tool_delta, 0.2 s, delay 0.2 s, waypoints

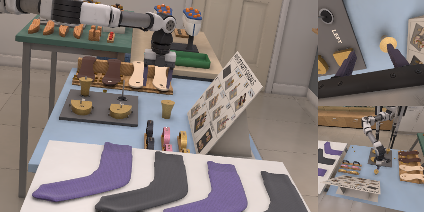R 58 567 1802, -1 100 1, 100 1 3, 74. Base. Camera 687, 4 34 94, 99 -12 0

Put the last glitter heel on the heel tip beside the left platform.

R484546526499499500500 B500500500
